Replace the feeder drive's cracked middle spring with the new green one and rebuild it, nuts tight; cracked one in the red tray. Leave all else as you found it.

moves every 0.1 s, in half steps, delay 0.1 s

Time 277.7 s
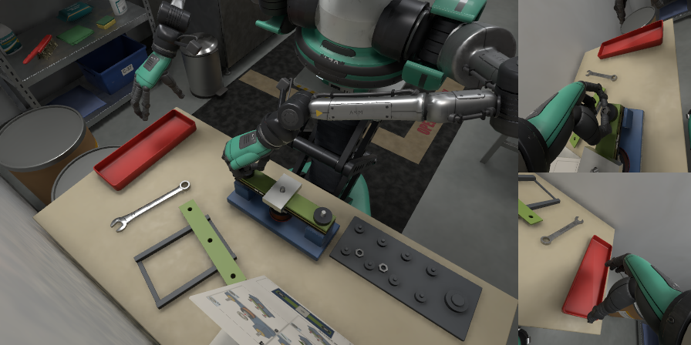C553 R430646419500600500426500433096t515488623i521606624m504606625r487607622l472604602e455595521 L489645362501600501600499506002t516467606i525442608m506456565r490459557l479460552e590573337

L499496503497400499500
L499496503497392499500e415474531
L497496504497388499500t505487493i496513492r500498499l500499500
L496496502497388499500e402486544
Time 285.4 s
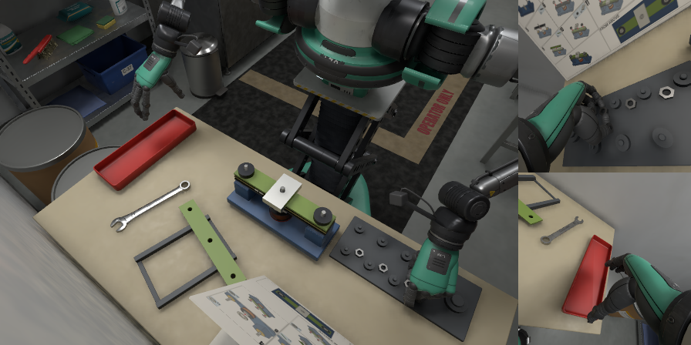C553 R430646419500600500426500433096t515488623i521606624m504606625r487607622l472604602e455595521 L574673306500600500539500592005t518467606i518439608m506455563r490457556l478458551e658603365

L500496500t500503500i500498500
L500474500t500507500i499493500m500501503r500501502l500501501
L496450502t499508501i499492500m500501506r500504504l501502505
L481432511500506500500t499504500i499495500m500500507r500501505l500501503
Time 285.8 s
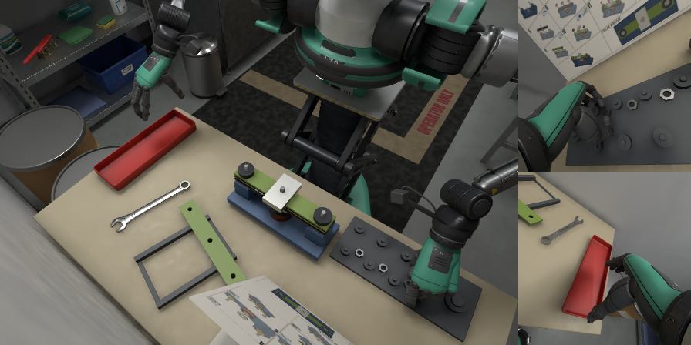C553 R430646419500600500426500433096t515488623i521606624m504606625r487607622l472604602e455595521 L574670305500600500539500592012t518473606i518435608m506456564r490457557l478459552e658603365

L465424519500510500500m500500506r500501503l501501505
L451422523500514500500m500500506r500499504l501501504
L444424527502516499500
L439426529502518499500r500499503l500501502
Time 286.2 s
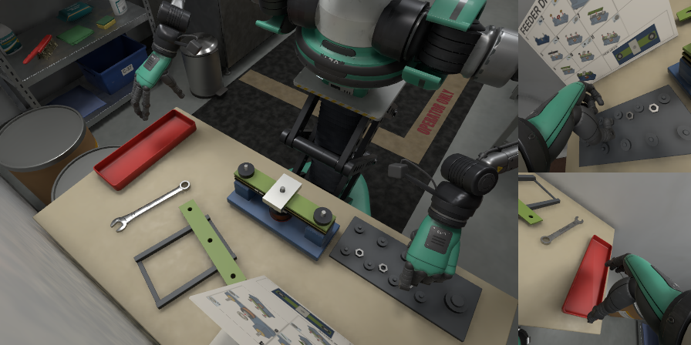C553 R430646419500600500426500433096t515488623i521606624m504606625r487607622l472604602e455595521 L565653310500600500548500588016t517475606i517431608m506457573r490459563l479461558e656601362

L440426528500516500500r500500502l500500502
L444430527501516502500l500500501
L450436526501514502500r500501501
L458448520500512500500r500501501
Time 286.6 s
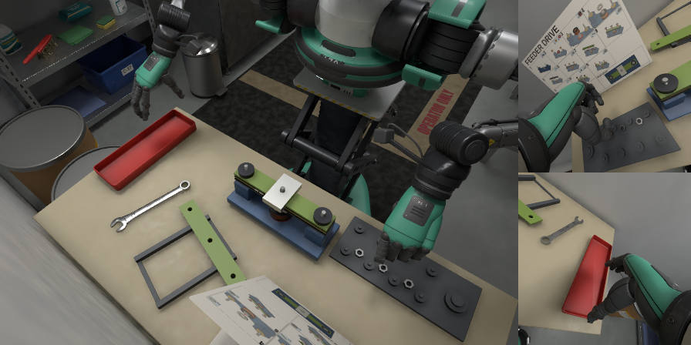C553 R430646419500600500426500433096t515488623i521606624m504606625r487607622l472604602e455595521 L553638316500600500557500582016t517475606i517431608m506457574r490459565l479461559e650597355

L469462515500508500500
L484480508
hold
hold
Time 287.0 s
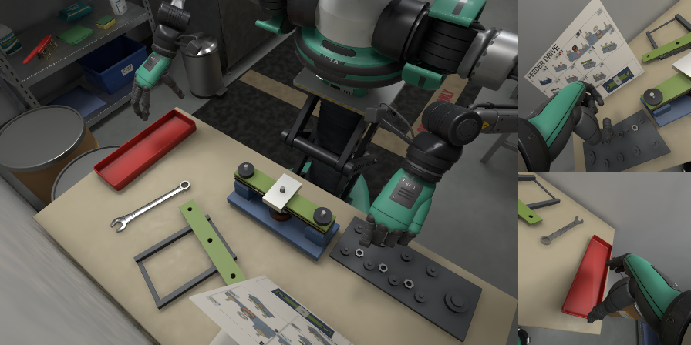C553 R430646419500600500426500433096t515488623i521606624m504606625r487607622l472604602e455595521 L549633318500600500560500580016t517475606i517431608m506457574r490460566l479461559e647595352

hold
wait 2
Lt500502504i500496506m500500504
Lt500511514i500485515m499496522
Lt500525518i502472517m499475543
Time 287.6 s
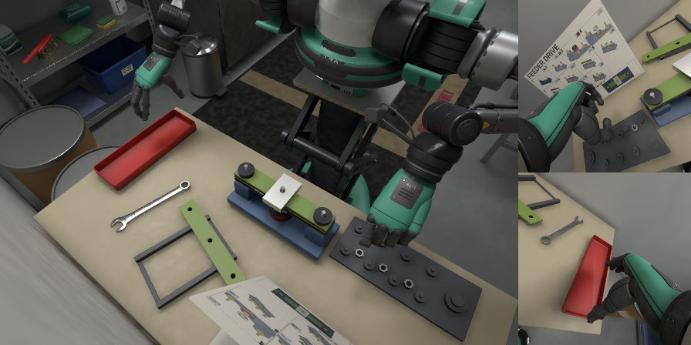C553 R430646419500600500426500433096t515488623i521606624m504606625r487607622l472604602e455595521 L549633318500600500560500580018t517476608i517429612m506457576r490460566l479461559e648595352

Lt498531512i505471509m500451544
Lt499526503i506480501m501442528
Lt498514499i505491499m501463509
Lt499506499m501480501
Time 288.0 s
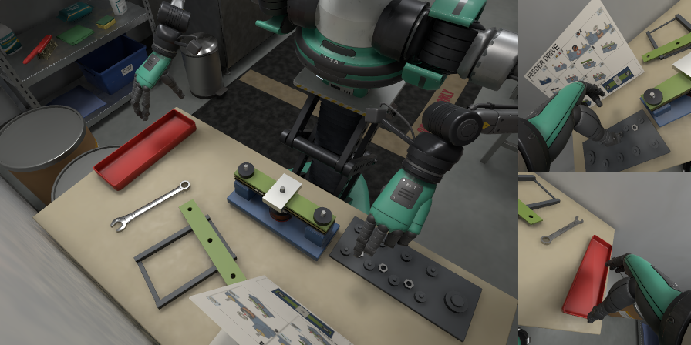C553 R430646419500600500426500433096t515488623i521606624m504606625r487607622l472604602e455595521 L549633318500600500560500580093t516508624i522396624m506405626r490460566l479461559e648595352

Li501499500
hold
L498498501t500494501i500504501m500501499
L484500512t500488501i500510501m500508499
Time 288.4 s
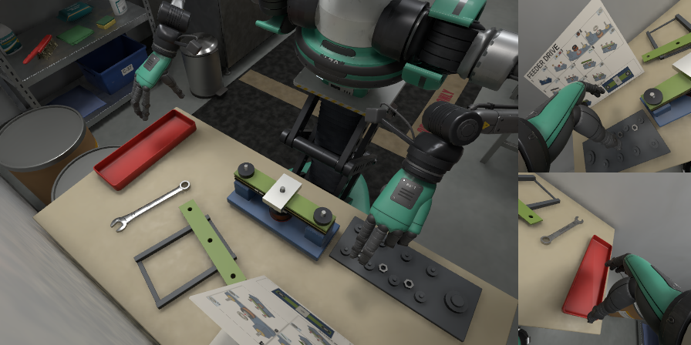C553 R430646419500600500426500433096t515488623i521606624m504606625r487607622l472604602e455595521 L549633318500600500560500580096t515512623i524394624m506394626r490460566l479461559e648595352

L466502527t500484501i500512501m500512500
Re501500502 L448504540t500487500i500512500m500513500e460474468
L436502548t500488500i500511500m500513500e447466463
L434502551i500511500m500512500
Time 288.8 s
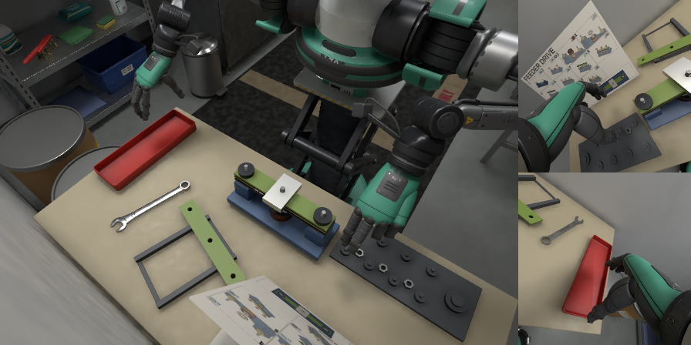C553 R430646419500600500426500433096t515488623i521606624m504606625r487607622l472604602e455595521 L541634324500600500560500580072t515495624i523409626m506407625r490460566l479461559e640590346

L439506549t500493500i501500500m500501500
L455514535t500487499i500502500m500502500r500500499l500500499
L474524519t500498500i500503500m500504500r500500501l501500500
L491522509i500504500m500505500
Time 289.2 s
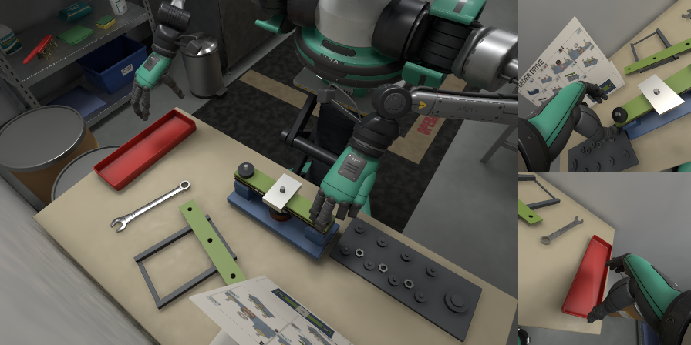C553 R430646419500600500426500433096t515488623i521606624m504606625r487607622l472604602e455595521 L529636333500600500560500580054t515483624i524414626m506413625r490460565l478461559e629587341

Li500504499m500505500r500500501l500500501
Lt500494500i500502500m500502500r500500499l500500499
Lt500501500i500501500m500501500r499500500l499500500
Lm500501500r499500500l501500500
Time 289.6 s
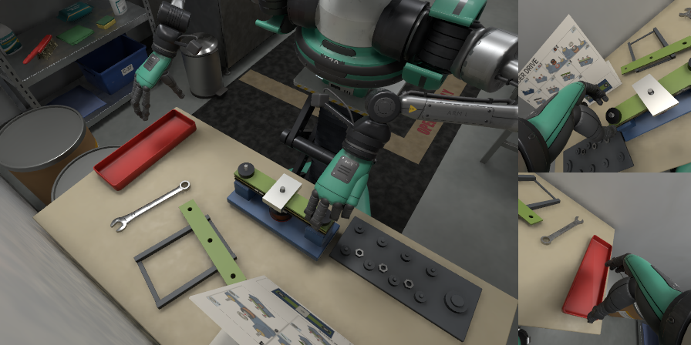C553 R430646419500600500426500433096t515488623i521606624m504606625r487607622l472604602e455595521 L529638333500600500560500580049t515483624i524419625m506419625r490460566l479461559e629587340

Lr500500501l500500501
hold
L501512497
L501528497500502500500
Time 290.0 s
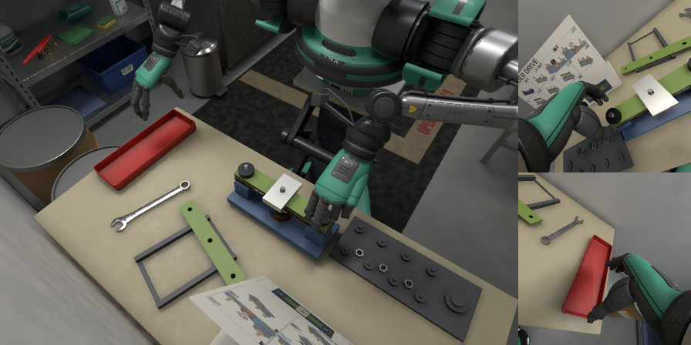C553 R430646419500600500426500433096t515488623i521606624m504606625r487607622l472604602e455595521 L529638333500600500560500580052t515487624i524419625m506420625r490460566l478461560e629587340

L501534497
L500530500
L501520502
hold
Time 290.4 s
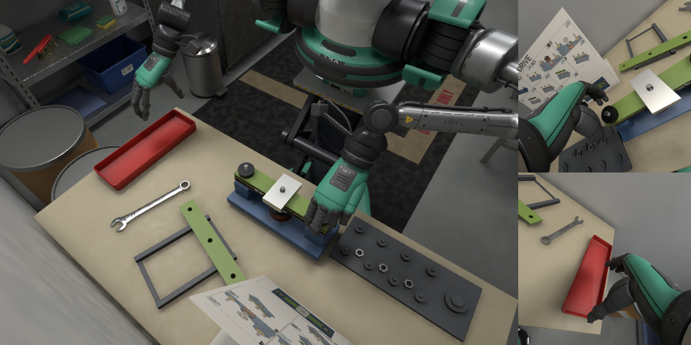C553 R430646419500600500426500433096t515488623i521606624m504606625r487607622l472604602e455595521 L529645333500600500561500579052t515487624i524419625m506420625r490460567l478461560e629590340

hold
hold
Lt500495500i500504500m500504500
Li500505500m500505500
Lt500495500i500505500m500505500
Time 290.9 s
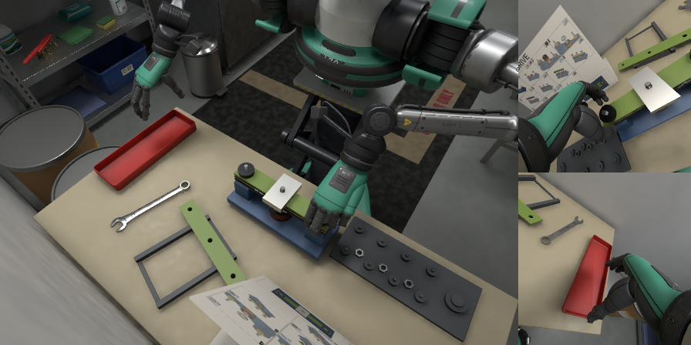C553 R430646419500600500426500433096t515488623i521606624m504606625r487607622l472604602e455595521 L529645333500600500561500579051t515486624i524420625m506420625r490460567l478461560e629590340

Lt500496500i500505500m500505500
Lt500496500i500505500m500505500
Li500505500m500505500
Lt500496500i500505500m500505500
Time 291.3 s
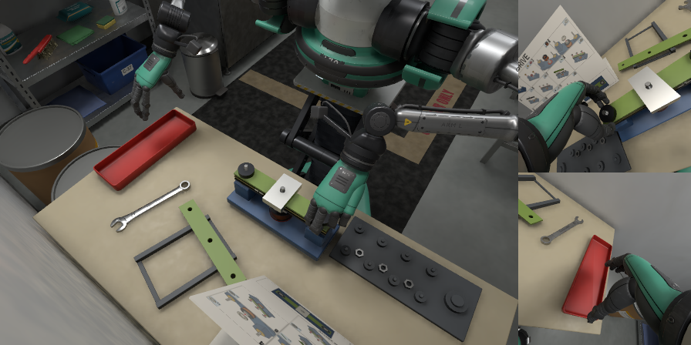C553 R430646419500600500426500433096t515488623i521606624m504606625r487607622l472604602e455595521 L529645333500600500561500579037t515480624i524427625m506428625r490460567l478461560e629590340

Lt500496500i500505500m500505500
Lt500501500i500505500m500505500
Lt500499500i500501500m500501500
L500500500t500492499i499503499m500503499r500500498l501500499
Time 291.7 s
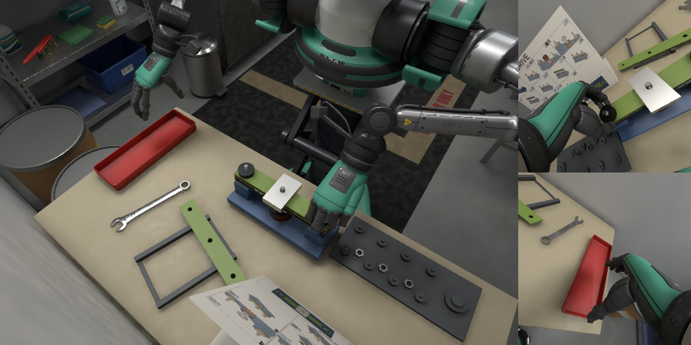C553 R430646419500600500426500433096t515488623i521606624m504606625r487607622l472604602e455595521 L529645333500600500561500579033t515480625i524432626m506432626r490460567l478461560e629590340

Lt501485497i499504499m500504498r500500497l501500497
L500496500t501483496i499506498m500506497
L500482500t501485496r500500497l501500497e498488501
L499468498t501485497i499508498m500508498r500500497l501500497
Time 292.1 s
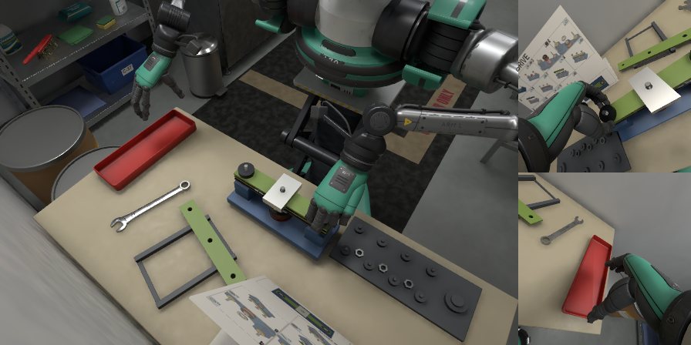C553 R430646419500600500426500433096t515488623i521606624m504606625r487607622l472604602e455595521 L529644333500600500561500579030t515477624i524432625m506432625r490460563l479461557e629589340

L499460498
L508460494500498500500r500500497l500500498
L530464479500494500500t501486497i499506499m500507498r500500497l500500498
L554478464500490500500t500489498i500505499m500505498l500500498
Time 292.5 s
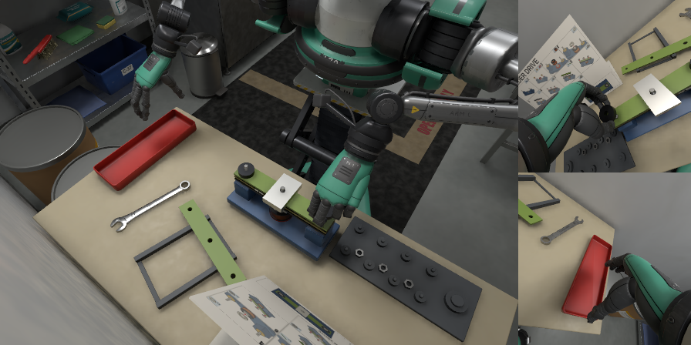C553 R430646419500600500426500433096t515488623i521606624m504606625r487607622l472604602e455595521 L531636331500600500559500581030t515477624i524432625m507432626r490460560l479461554e632587342

L574498452500490500500t501488498i500506499m499506498r500499497l500499498
L585522446500490500500t501486497i499507498m499507497
L583546447500490500500t501485496m499508497l500499499
L576562451499490498500r499499499l500499499
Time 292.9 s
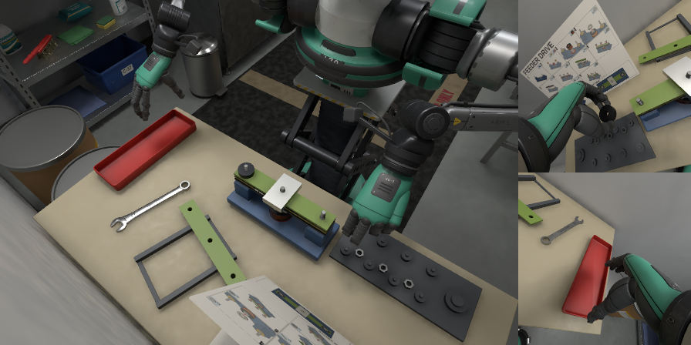C553 R430646419500600500426500433096t515488623i521606624m504606625r487607622l472604602e455595521 L546638322499600500554500584030t515477625i524433625m506432625r490459557l479460552e643593348

L572566451499490498500m500507498
L571566453500490500500r500499499l500499499
L567566455500490500500
L554562465500492500500
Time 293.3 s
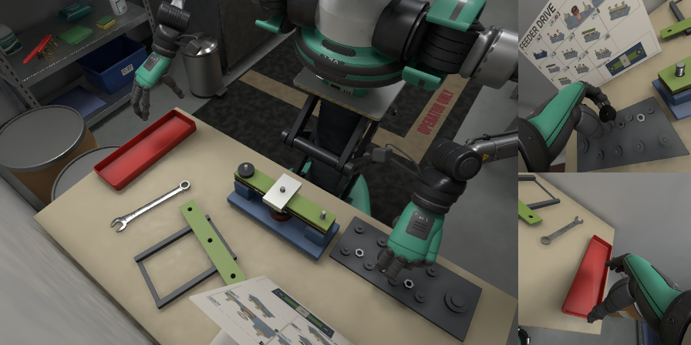C553 R430646419500600500426500433096t515488623i521606624m504606625r487607622l472604602e455595521 L562654311500600501547500588030t515477624i524432625m506432625r490458556l478459551e655600360

L531556481t501485497r500498499e506510513
L511544495e499508503
L500524500e496504497
Le500500500
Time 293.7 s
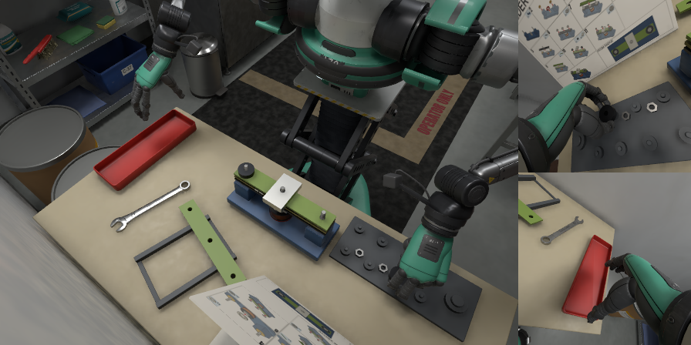C553 R430646419500600500426500433096t515488623i521606624m504606625r487607622l472604602e455596521 L567664308500600501545499589030t515477624i524432625m506432625r490457556l478458551e656601362

hold
L501498502500498500500
L500498500
hold
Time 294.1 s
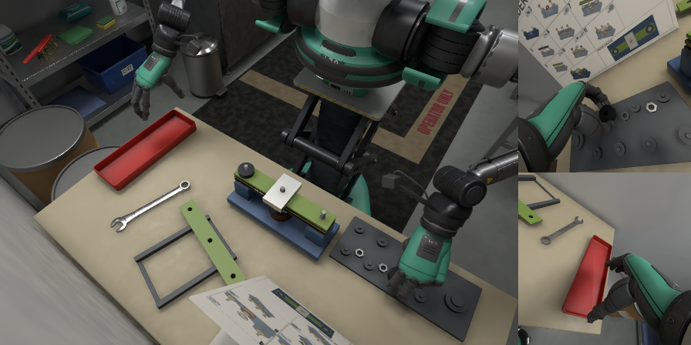C553 R430646419500600500426500433096t515488623i521606624m504606625r487607622l472604602e455595521 L566664308500600500545500590030t515477624i524432625m506432625r490457555l478458551e656601362

hold
hold
L500500500
L497504499
L497506499
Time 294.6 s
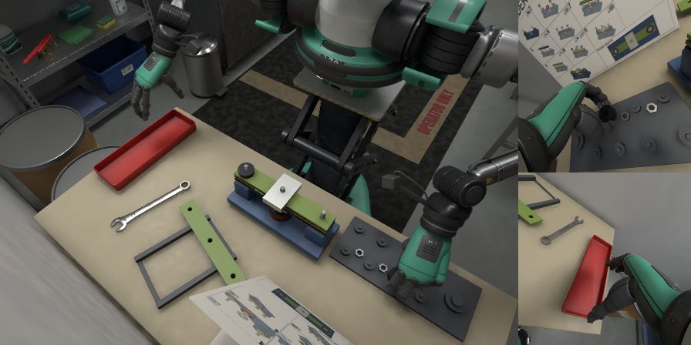C553 R430646419500600500426500433096t515488623i521606624m504606625r487607622l472604602e455595521 L566664308500600500545500589030t515477624i524432625m506432625r490457555l478458551e656601361

L497508499
L500506500
hold
L502502499
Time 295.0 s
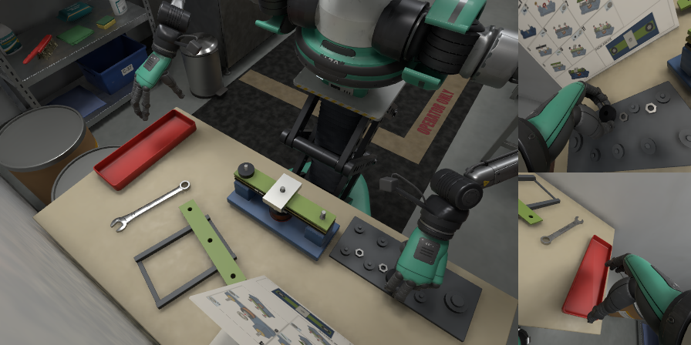C553 R430646419500600500426500433096t515488623i521606624m504606625r487607622l472604602e455595521 L566665308500600500545500589030t515477624i524432625m506432625r490457555l478458551e655601361

L500502500
hold
L500500500
L500502500
hold
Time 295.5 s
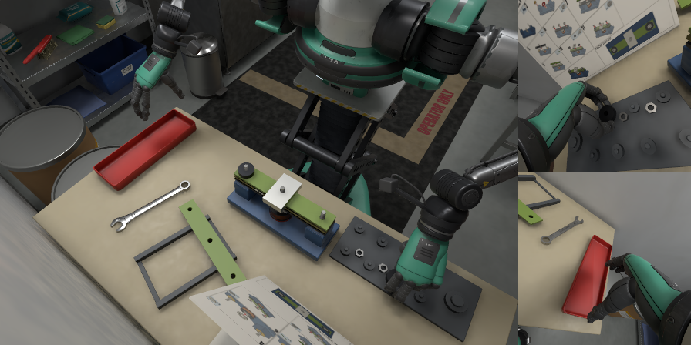C553 R430646419500600500426500433096t515488623i521606624m504606625r487607622l472604602e455595521 L566666308500600500545500589030t515477624i524432625m506432625r490457555l478458551e655601361

hold
L500500500
L500502500
hold
L500502500
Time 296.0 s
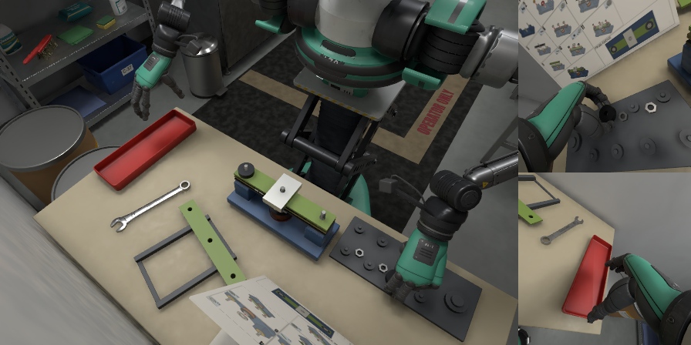C553 R430646419500600500426500433096t515488623i521606624m504606625r487607622l472604602e455595521 L566667308500600500545500589030t515477624i524432625m506432625r490457555l478458551e655601361

L500502500
L500502500
L500498500
hold
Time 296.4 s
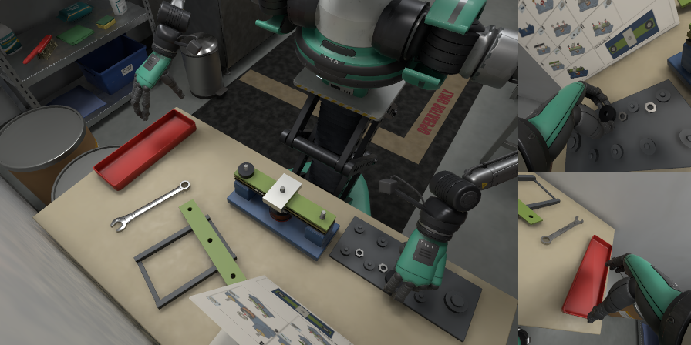C553 R430646419500600500426500433096t515488623i521606624m504606625r487607622l472604602e455595521 L566667308500600500545500589030t515477624i524432625m506432625r490457555l478458551e655601361

hold
hold
hold
hold
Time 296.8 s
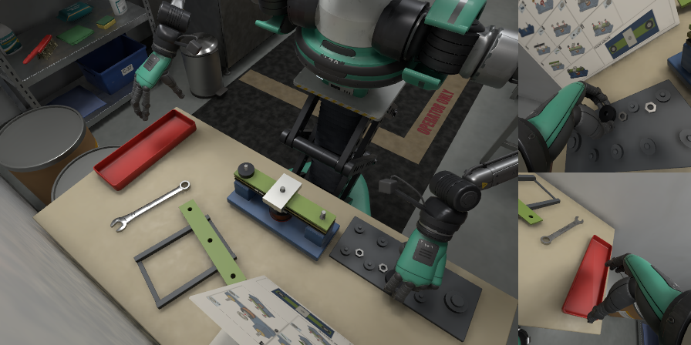C553 R430646419500600500426500433096t515488623i521606624m504606625r487607622l472604602e455595521 L566667308500600500545500589030t515477624i524432625m506432625r490457555l478458551e655601361

L500500500t501489498i499505499m500506498
Lt500497500i500501500m500502500
Lt500501500i500499500m500499500
L501496502t500501500i500499500m500498500
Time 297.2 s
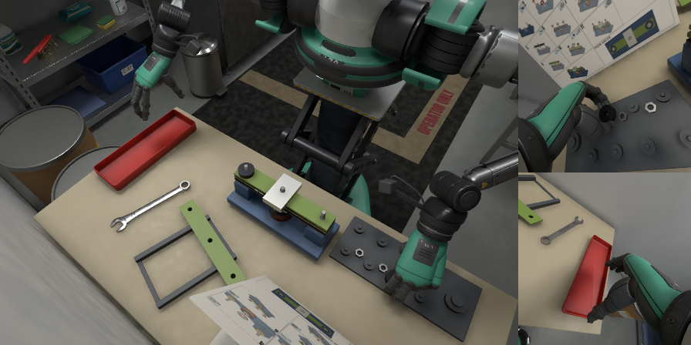C553 R430646419500600500426500433096t515488623i521606624m504606625r487607622l472604602e455595521 L566667308500600500545500589031t515478625i524432625m506432626r490457555l478458551e655601361

L499472503t500501500i500498500m500498500
L494444505t500502500i500497500m500497500
L475428516500502500500t500506500i500493500m500493500r500501502l500501501
L454426533499504498500t500508500i500490500m500490500r500502504l500501504
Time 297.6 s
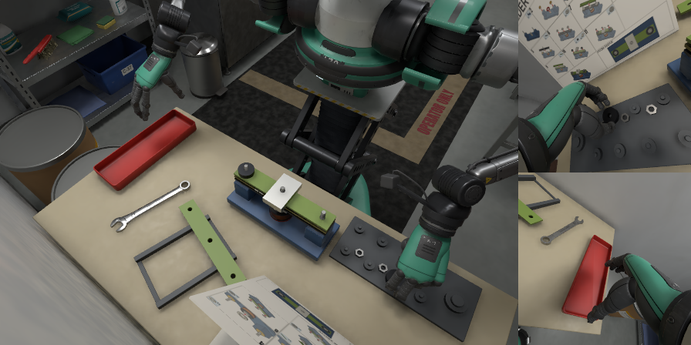C553 R430646419500600500426500433096t515488623i521606624m504606625r487607622l472604602e455595521 L565659308500600500545500590036t515480625i524429625m506429626r490457556l478458551e655601361

L437428545499506498500r500504505l500501503
L432432548500506500500t500503500r500502506l501501505
L430432549500506500500r500501504
L429436551502506499500l500500503
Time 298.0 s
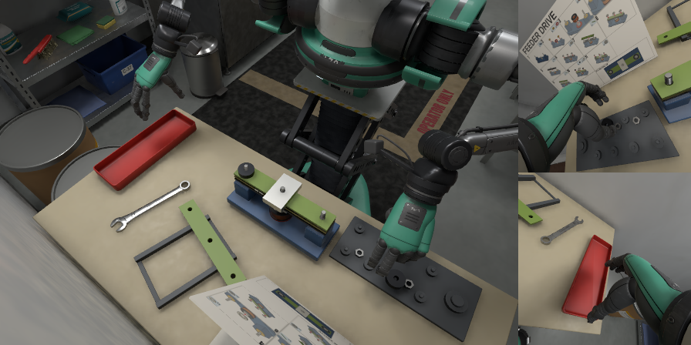C553 R430646419500600500426500433096t515488623i521606624m504606625r487607622l472604602e455595521 L554646316500600500548500588052t515487625i524420625m506420626r490460561l478460555e650598355

L425448556502506499500r500500502l500500502e436458448
Re501494502 L419464558500506500500r500500502l500500502e426454451
L415480560500506500500r500500502e418458453
L413494563500506500500r500500502e406462456
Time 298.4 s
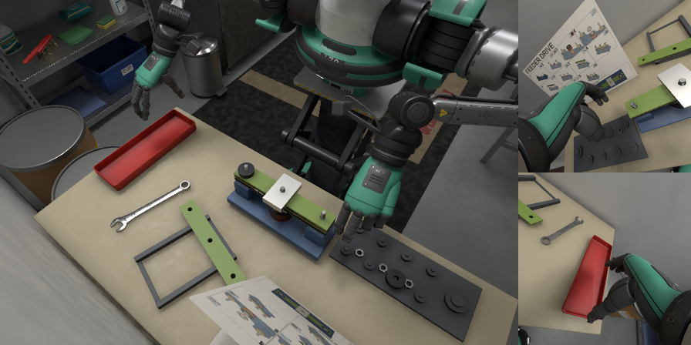C553 R430646419500600500426500433096t515488623i521606624m504606625r487607622l472604602e454595521 L536635329500600500552500585052t515487625i524420625m506419626r490460565l478460558e632587342

L410498562501506502500l500501501
L410498562501506502500
L413500563500506500500
L414500565500506500500e388472489
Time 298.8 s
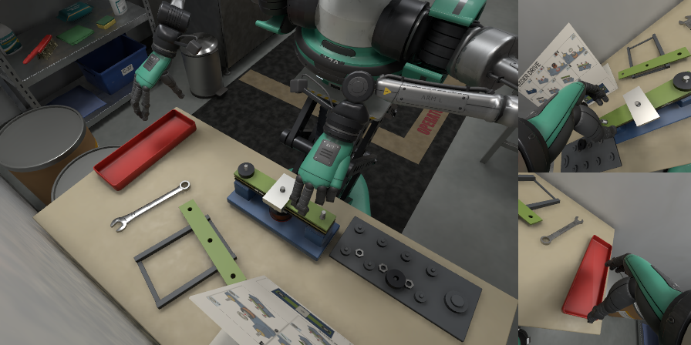C553 R430646419500600500426500433096t515488623i521606624m504606625r487607622l472604602e455595521 L520635341500600500555500584052t515487625i524420625m506419626r490460566l478461559e615582336

L414500565501506502500
L415500563501506502500
L417500559
L425500556500504500500e407490518
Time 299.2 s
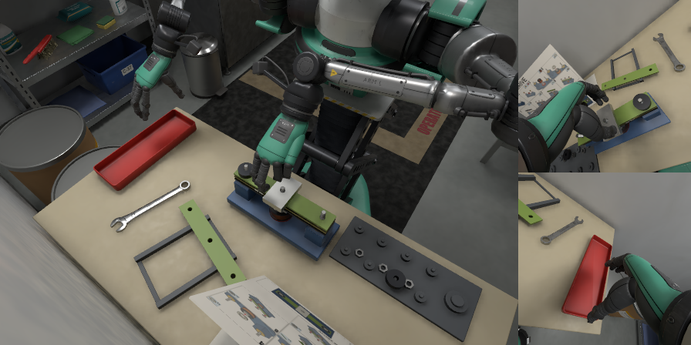C553 R430646419500600500426500433096t515488623i521606624m504606625r487607622l472604602e455595521 L499635356501600500559499581052t515487625i524420625m506419626r490460566l478461560e586578336

L446514541498504501500e433498514
L471524523e463504506
L490520507501502502500
hold
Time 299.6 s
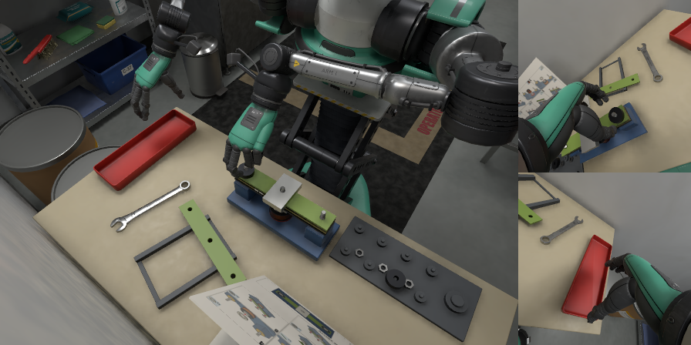C553 R430646419500600500426500433096t515488623i521606624m504606625r487607622l472604602e455595521 L489638363501600500560500580052t515487625i524420625m506419626r490460566l478461560e576578338

hold
hold
hold
L500514500
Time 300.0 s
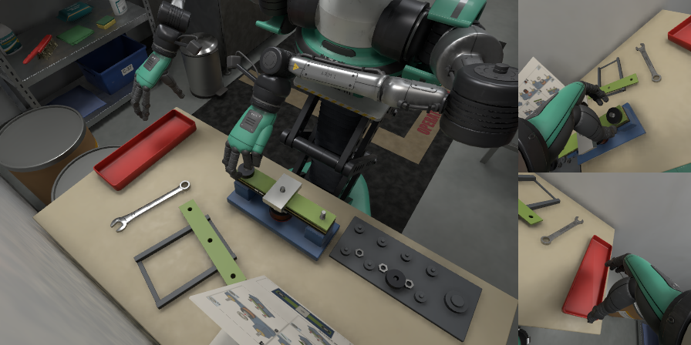C553 R430646419500600500426500433096t515488623i521606624m504606625r487607622l472604602e455595521 L489638363500600500561500579052t515487625i524420625m506419626r490460566l478461560e577578338

L500530500
L500536500
L500528500
L500516500
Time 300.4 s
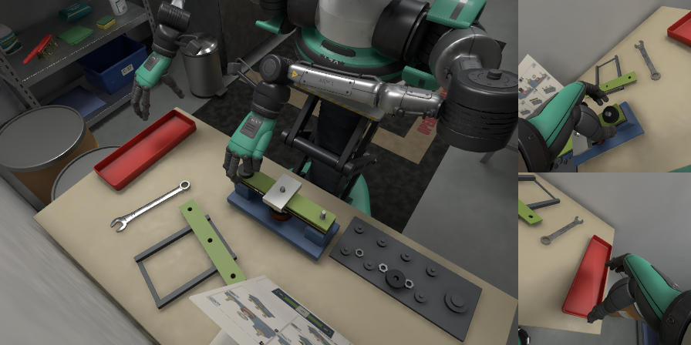C553 R430646419500600500426500433096t515488623i521606624m504606625r487607622l472604602e455595521 L489644363500600500561500579052t515487625i524420625m506419626r490460566l478461560e576581337

hold
hold
hold
Lt500495500i500505500m500506500
hold
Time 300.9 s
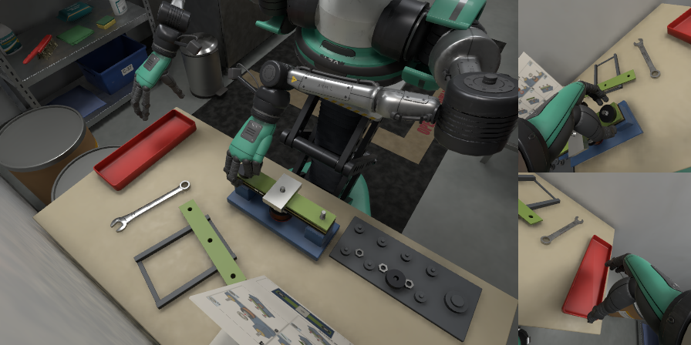C553 R430646419500600500426500433096t515488623i521606624m504606625r487607622l472604602e455595521 L489645363500600500561500579052t515487625i524420625m506419626r490460566l478461560e575581337

Lt500495500i500505500m500506500
Lt500495500i500505500m500506500
Lt500496500i500505500m500506500
Lt500495500i500505500m500506500
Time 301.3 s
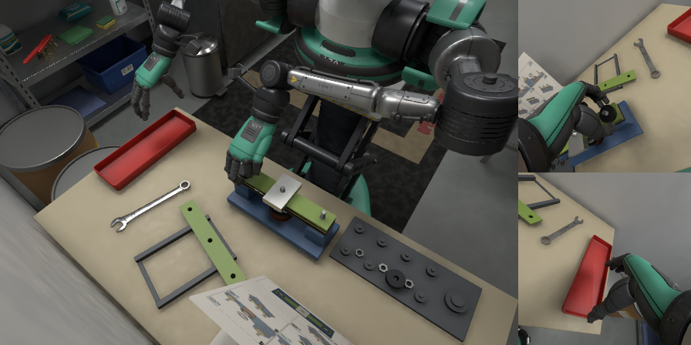C553 R430646419500600500426500433096t515488623i521606624m504606625r487607622l472604602e455595521 L489645363500600500561500579038t515481625i524427625m506428626r490460566l478461560e575581337

Lt500495500i500505500m500506500
Lt500499500i500505500m500506500
Li500505500m500504499
Lt501493498i500502499
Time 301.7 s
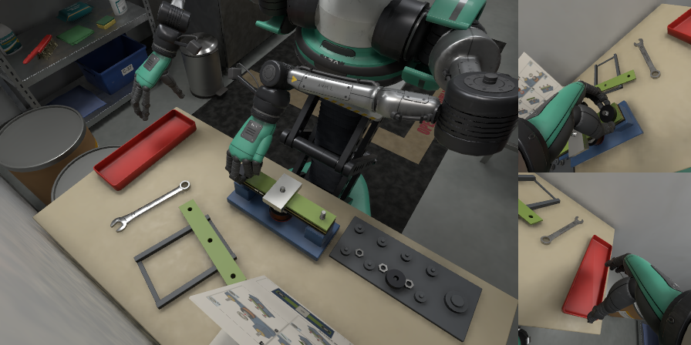C553 R430646419500600500426500433096t515488623i521606624m504606625r487607622l472604602e455595521 L489645363500600500561500579032t515479625i524432626m506432626r490460566l478461560e575581337

Lt501486497i499503499m500505498r500500497l501499498
Lt502481495i499505498m500506497
L501492502t501483496m500507497r500500497l501499497
L500480500i499507498m500508497r500500497
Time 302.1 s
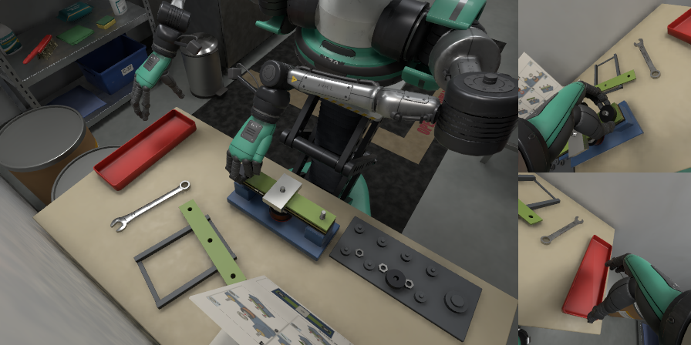C553 R430646419500600500426500433096t515488623i521606624m504606625r487607622l472604602e455595521 L489645363500600500561500579030t515477624i524432625m506432626r490460564l479460558e575581337

L499466498t501485497m500509497l500500498
L500458500r500500497l500500498
L513458490500496500500e520478500
L536466474500494500500r500500497l500499498e544482495
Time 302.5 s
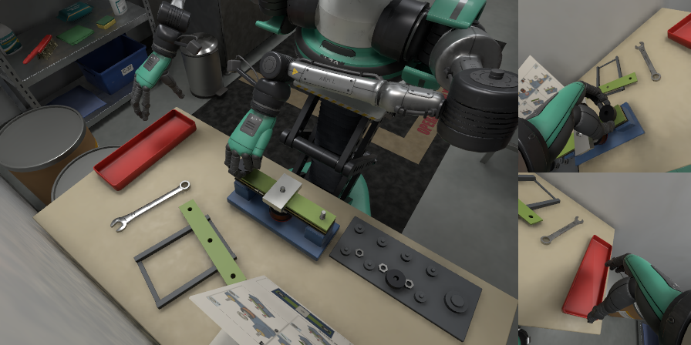C553 R430646419500600500426500433096t515488623i521606624m504606625r487607622l472604602e455595521 L489640363500600500561500579030t515477624i524432625m506432625r491460561l479460556e576579338

L563478455500492500500e575490486
L584490443500492500500r500499498l500499498e599502484
L591494435500492500500
L593498434500492500500
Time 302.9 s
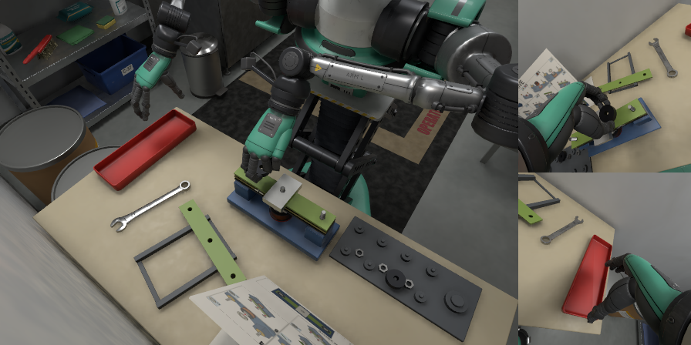C553 R430646419500600500426500433096t515488623i521606624m504606625r487607622l472604602e455595521 L503634353500600500556500583030t515477624i524432625m506432625r491460558l479459553e597578335

L593500434499492498500r499499499l500499498
L593500434499492498500
L592498432499492498500e609524526
L593500434502492499500r500499499e607526535
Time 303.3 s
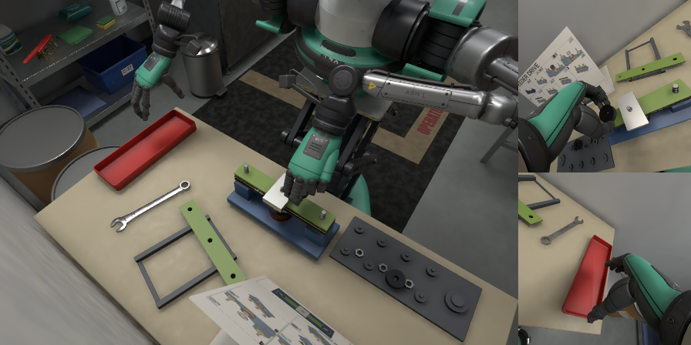C553 R430646419500600500426500433096t515488623i521606624m504606625r487607622l472604602e455595521 L520634341500600500552500586030t515477624i524432625m506432625r490459557l478458551e615583336

L591502435500492500500e601534541
L591508435500490500500e593538547
L589520436499490498500
L586536439499492498500
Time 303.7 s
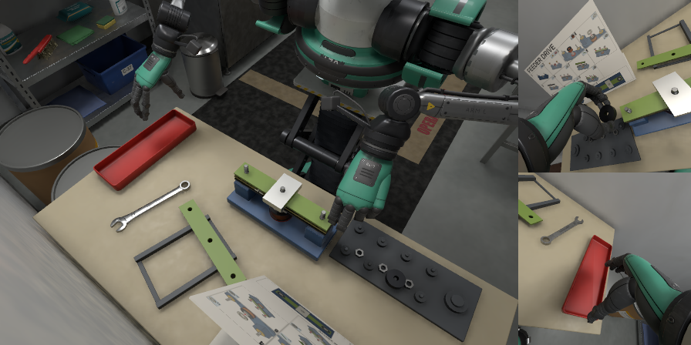C553 R430646419500600500426500433096t515488623i521606624m504606625r487607622l472604602e455595521 L541636325499600500545500589030t515477624i524432625m506432625r490458556l478458551e641591347

L583546441499492498500
L583550441500492500500
L581550442500492500500
L581550442500490500500
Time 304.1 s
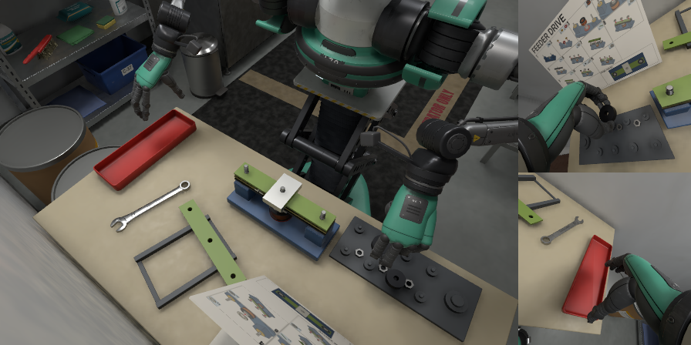C553 R430646419500600500426500433096t515488623i521606624m504606625r487607622l472604602e455595521 L559646313500600500540500591030t515477624i524432625m506432625r490458556l478458551e653599358

L579550443499492498500
L575552447500492500500e525520539
L556552460498494501500
L530552479
